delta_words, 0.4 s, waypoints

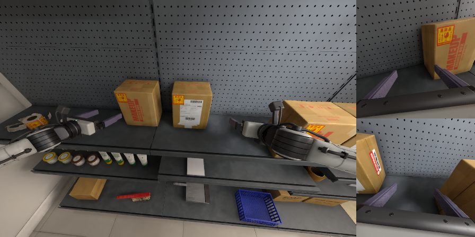R 309 364 385, 18 53 83, 98 0 -21, 128. L -362 384 472, 21 34 91, 97 0 -23, 128. Base. Head 5 41. Camera 1371, 0 66 75, 100 0 0

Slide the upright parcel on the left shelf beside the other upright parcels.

R right 0 tipaway 0 L left 8 down 10 away 87 tipaway 3 tipright 1 B500500500 E500500
